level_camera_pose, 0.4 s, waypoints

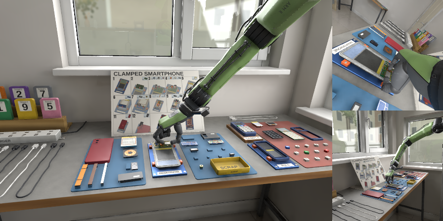R 9 357 651, -9 100 -1, -98 -9 -16, 13, tips 18 27 107, 17 65 108, 6 45 63, -10 43 56. Base. Camera 375, 1 32 95, 100 -2 0
R502589413491600499402491484013t500500500i500500500m500500500r500500500 B500500500

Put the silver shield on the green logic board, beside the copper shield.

R502584413491600499402491484014i499502501m500500502r500499502
